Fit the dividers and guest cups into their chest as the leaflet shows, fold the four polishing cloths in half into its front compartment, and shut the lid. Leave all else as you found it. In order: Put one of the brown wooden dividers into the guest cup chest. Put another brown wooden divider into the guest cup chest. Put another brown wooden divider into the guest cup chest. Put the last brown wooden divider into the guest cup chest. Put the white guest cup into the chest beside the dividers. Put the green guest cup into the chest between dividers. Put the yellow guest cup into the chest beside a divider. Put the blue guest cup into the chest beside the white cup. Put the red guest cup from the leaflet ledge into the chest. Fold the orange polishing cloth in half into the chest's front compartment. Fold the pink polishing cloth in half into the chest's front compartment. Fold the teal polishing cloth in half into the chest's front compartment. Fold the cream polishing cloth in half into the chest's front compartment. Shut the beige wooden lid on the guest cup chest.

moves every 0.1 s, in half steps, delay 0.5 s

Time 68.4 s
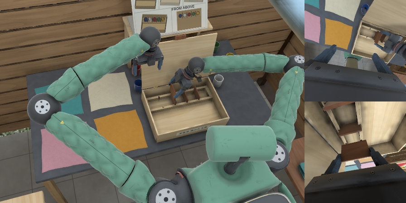C556 R550827485453587484531499405082e700764489 L515762467500600500593500536110e422726385

R496536498
R502542498
R502536498
R500522498
R500508498
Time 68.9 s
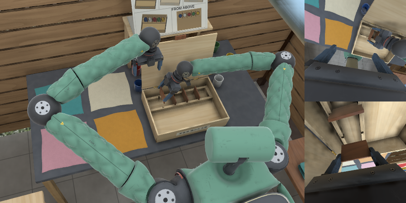C556 R539833483453587484531500405082e689765493 L515762467500600500593500536110e422727385

hold
hold
hold
hold
R502502498
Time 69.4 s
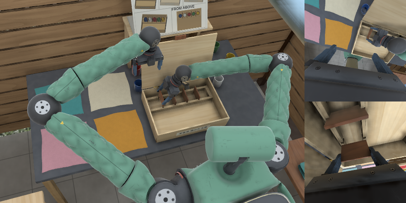C556 R539840483453587485531500405082e688769494 L515762466500600500593500536110e422727385

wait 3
R500504498
R500508498
R500512498
R502512498
R502510498
R502510500
R500510500
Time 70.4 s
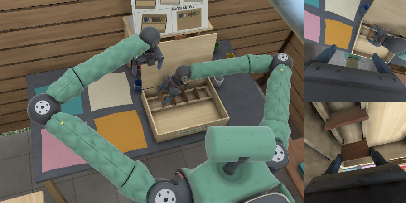C556 R539841483453587484531500405082e688770494 L515762466500600500593500536110e422727385

R500510498
R500506498
hold
hold
hold
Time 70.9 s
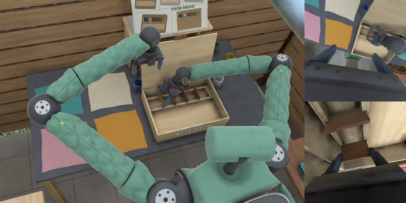C556 R539843483453587484531500405082e688771494 L515762466500600500593500536110e422727385

R500506498e496498502 Le500494506
R500512498
R500516498
R502520498
R500514498
R500512498
R500514498
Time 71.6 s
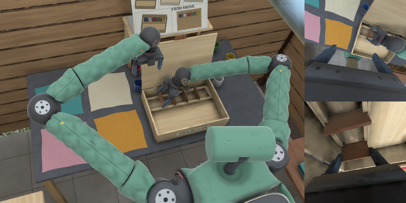C556 R539845483453587484531500405082e688771494 L515762467500600500593500536110e421726385

R502514498
R502510498
hold
hold
R500504498500500498510
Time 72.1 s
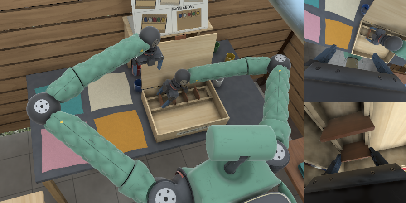C556 R539849483453587485531500405082e687773494 L515762467500600500593500536110e421726385

R500502498
hold
hold
hold
hold
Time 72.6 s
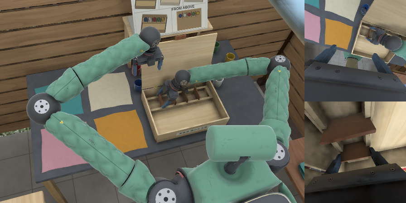C556 R539849483452587484531500405082e688774494 L515762466500600500593500536110e421726385

hold
hold
R504484498
R506468498
R508456498e508478496 Le502502504
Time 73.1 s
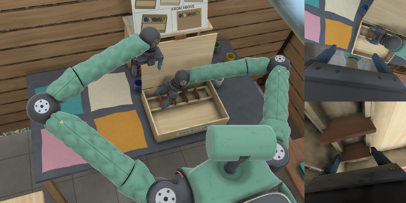C556 R539849483453587484531499405092e687774494 L515762466500600500593500536110e421726385

R508456500e510478496
R512458501e512480497
R518460501e520486493
R534468506e535484488
R556486509
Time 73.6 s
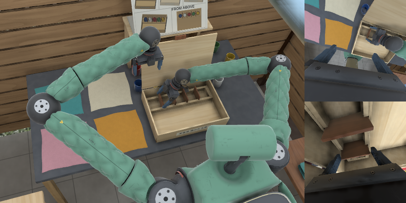C556 R540845483453587484531499405092e689771494 L515762467500600500593500536110e421726385

R573484518
R589490518
R595490519e592504454
R599492521e591500450
R601492523500502500500e587502446
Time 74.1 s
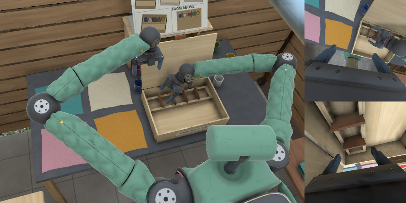C556 R545836484453587484531499405092e697767491 L515763466500600500593500536110e421726385

R599490523e583504444
R601494525e579508442
R597494527e571508443
R597496531e567508443
R597500533e563510443
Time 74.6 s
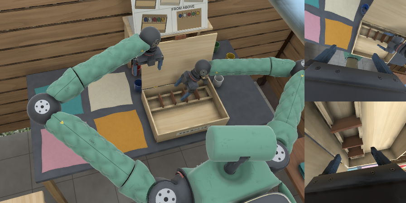C556 R569832489453587485530500405092e721767478 L515762467500600500593500536110e421725385

R596498535e559506443
R595498533e551504446
R596496535
R596498535
R592500535
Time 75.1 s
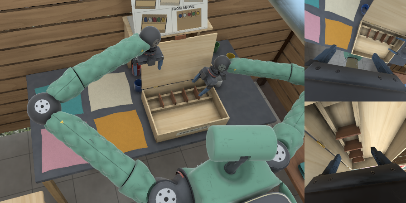C556 R595831497452587485530500405092e741769462 L515762467500600500593500536110e421726385

R588500536
R572504538
R554512539
R534520542
R520526545e487500517
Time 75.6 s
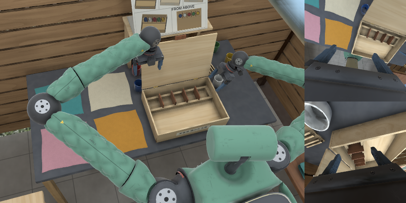C556 R620830506452587485530500405092e754771447 L516762467500600500593500536110e421726385

R508528546e481498525
R502530546e478500533
R498532542e478504533
R494530532e479504529
R489528517
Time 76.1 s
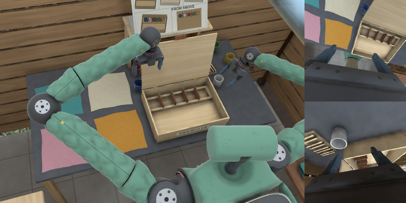C556 R636833517452587485530500405092e756772444 L515762467500600500593500536110e421726385

R488528505
R486528497
R484528495
R482528493
R484528493
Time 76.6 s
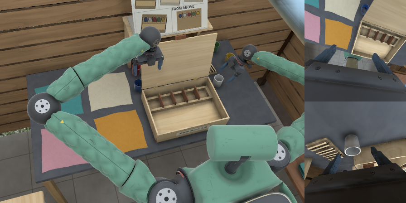C556 R636841528453587485530499405092e751773450 L516762467500600500593500536110e421726385

R484526493
R486522493
R490514494
hold
hold
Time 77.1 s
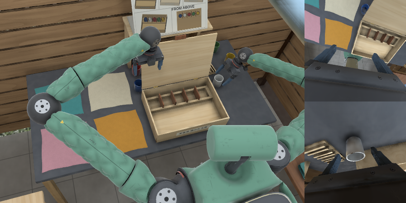C556 R632848528453587485530500405092e749775453 L515762467500600500593500536110e421726385

hold
hold
hold
R498498498
hold
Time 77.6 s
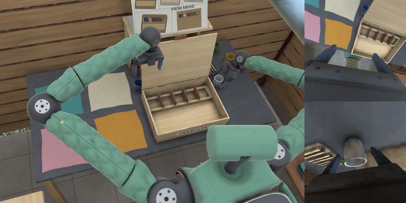C556 R630852527453587485530500405092e748775454 L516762467500600500593500536110e421726385

hold
R498500498
hold
R498500498500500500496
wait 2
R500500498502500500496
hold
R500500498500500500496
hold
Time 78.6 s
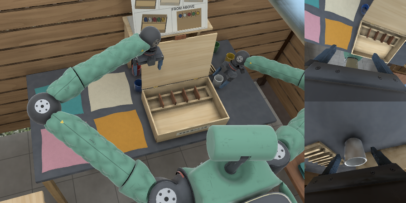C556 R630852527453587485530500405089e748775454 L516762467500600500593500536110e421726385

R498500498500500500496
hold
R498500498500500500496
hold
R500500498500500500496
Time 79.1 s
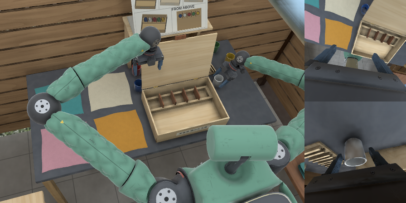C556 R630852527452587485530500405081e748775454 L516762467500600500593500536110e421726385

hold
R500500498500500500496
hold
R498500498500500500496
hold
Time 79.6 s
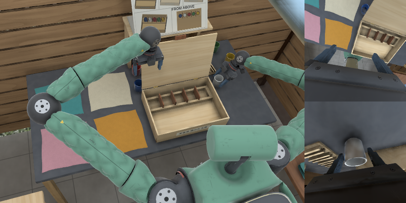C556 R630852527452587485530500405069e748775454 L515762467500600500593500536110e421726385

R498500498500500500496
hold
R500500498502500500496
hold
hold
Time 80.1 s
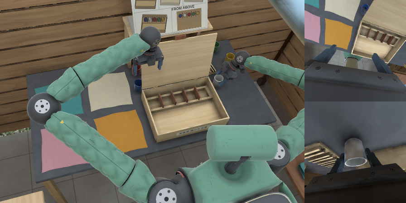C556 R630852527452587485530500405061e748775454 L515762467500600500593500536110e421726385

hold
hold
R498484496
R498466492
R500450492
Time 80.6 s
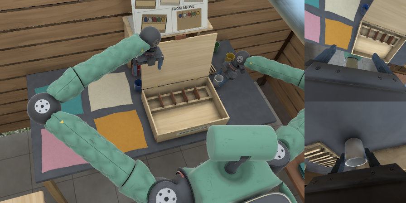C556 R630852527452587485530500405057e748775454 L515762467500600500593500536110e421726385

R500446490e504484498
R500444490e502484498
R500442492e500486498
R500444492e502486496
R498444490
R499446482
R499450472
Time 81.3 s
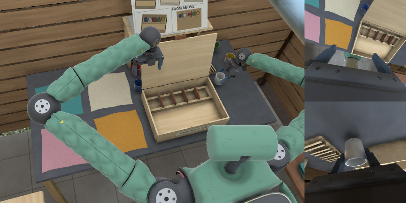C556 R630842526452587485530500405057e750772452 L516762467500600500593500536110e421726385

R498464452
R493478434
R476490425
R456496426
R429502442
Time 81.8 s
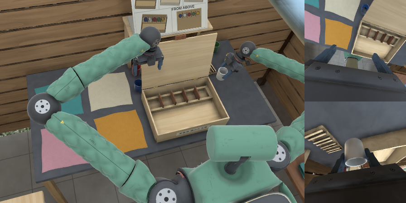C556 R630828523452587486530500404057e752770449 L516762467500600500593500536110e421726385

R410504458e461488550
R400502465
R402500467
R400504465
R403504469e435488565
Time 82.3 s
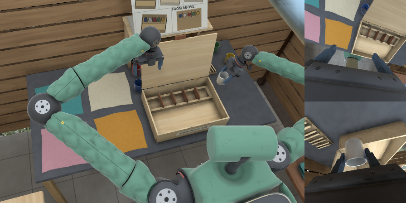C556 R624823507452587486530500404057e754770446 L515762466500600500593500536110e421726385

R403504469
R409504472500500500500
R409506474
R413506476
R413506476e425492554
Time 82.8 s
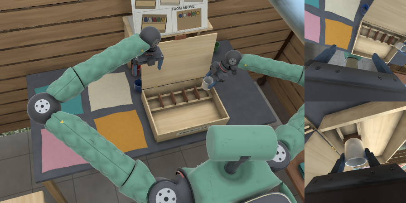C556 R599824498452587485530500405057e740767463 L516762467500600500593500536110e421726385

R411508476e419490554
R411508478e413490552
R411510476
R421506478
R433508481
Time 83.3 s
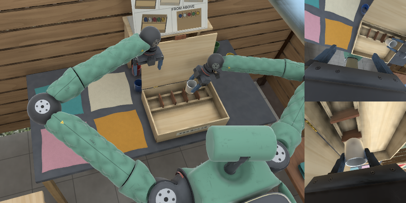C556 R575826492453587485530500405057e722765477 L515762467500600500593500536110e422726385

R453518488
R472530491
R488538493e482514509
R498540498e488512505
R500536498
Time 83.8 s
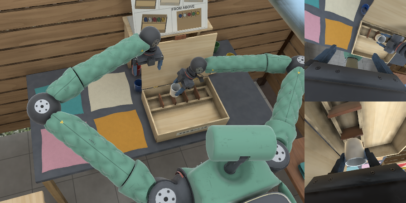C556 R553828487453587485530500405057e702764488 L515762467500600500593500536110e422726385

R500530498
R500520498
hold
hold
hold
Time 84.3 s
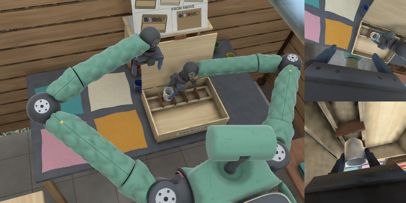C556 R548836485452587485530500405057e698767490 L515762467500600500593500536110e421726385

hold
hold
R502500500
hold
hold
hold
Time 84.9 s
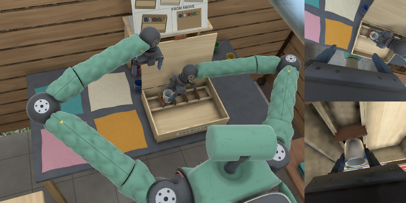C556 R548840485452587485530500405057e697768491 L515762467500600500593500536110e421726385

R500508498
R500516498
R500522498
R500522498
R500520498
R500520498
R500520496
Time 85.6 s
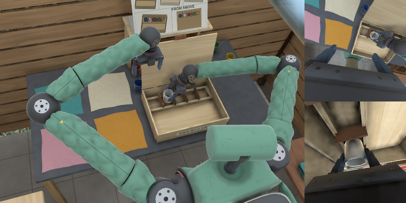C556 R548841485452587485530500405057e697769491 L515762466500600500593500536110e421726385

R500520496
R500520498
R500518498
R500512498
hold
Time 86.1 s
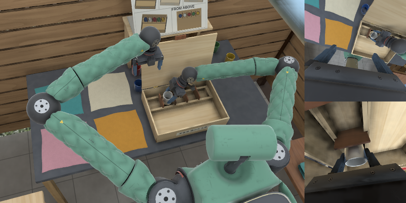C556 R548846485453587485530500405057e697772491 L515762467500600500593500536110e421726385

hold
hold
R502502498
R502504498
hold
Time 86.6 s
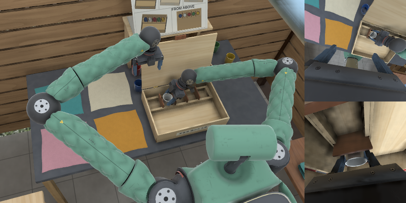C556 R548850485452587485530500405057e696774491 L515762467500600500593500536110e421726385

R500504498
hold
hold
R500504498500500500521
R500502498
hold
R500498498
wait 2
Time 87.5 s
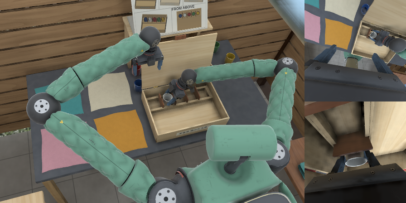C556 R548850485452587485530500405057e697774491 L515762467500600500593500536110e421726385

hold
R502486498500500500504e498488502
R506468498
R508456498
R508456498
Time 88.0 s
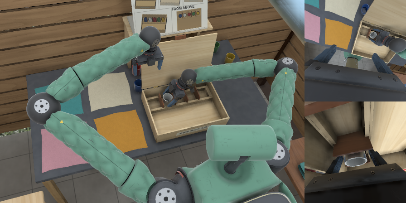C556 R548850485452587485530500405078e697774491 L515762466500600500593500536110e421726385

R514458503
R524460505
R544472508
R562484511e555490473
R581488516
R591486518
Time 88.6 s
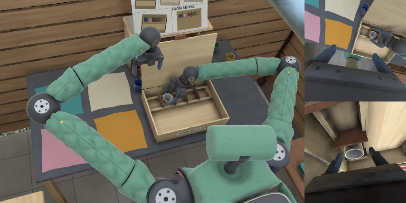C556 R550841485452587485530500405082e700769490 L515762466500600500593500536110e421726385

R597488519
R599488521
R603488523e581502440
R601488525e575500440
R599490529e571502439
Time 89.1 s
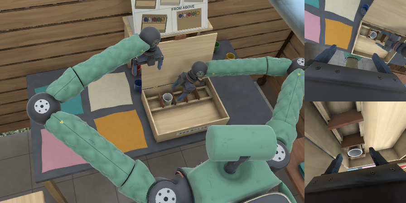C556 R565835489452587485530500405082e716767481 L515762467500600500593500536110e421726385

R600492535e563504441
R598494541
R598496547
R600500551
R598500549
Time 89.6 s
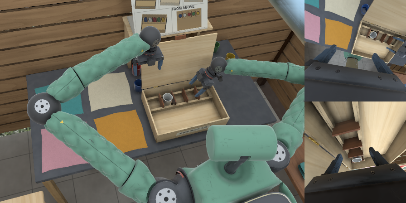C556 R591831495452586485530500405082e738768464 L515762467500600500593500536110e421726385

R598498549
R596496551e524496465
R591498557
R583500566502498498500
R562504581502496498500
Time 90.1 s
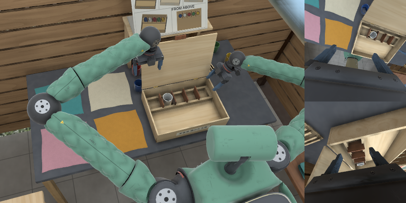C556 R617830507452586485530500405082e752771450 L516762467500600500593500536110e421726385

R539504596500494500500
R515506605500492500500
R499506606500492498500e438492573
R491506608502492498500
R491504610502492498500
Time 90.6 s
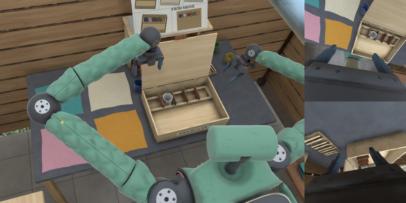C556 R640830523452587485531500405082e756771444 L516762466500600500593500536110e421726385

R491506608502492500500
R489506608502492500500
R491508604500492500500e408500574
R489506600500492498500
R490506590502494498500
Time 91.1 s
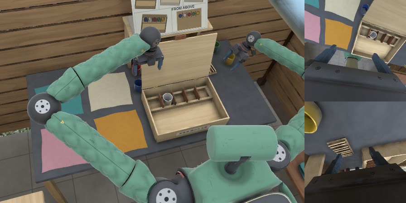C556 R643831551454587481537500407082e741770461 L515763467500600500593500536110e421726385

R490510576502496498500
R493514564502498500500
R491516556
R491518552
R492520550502500498500
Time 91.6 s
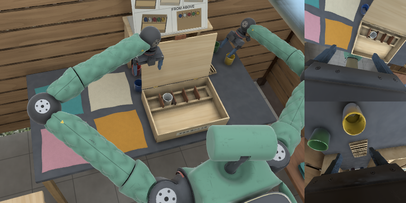C556 R642833578455586477544499410082e720771479 L515762467500600500593500536110e421726385

R492522548
R492520544
R493512526
hold
R500500498
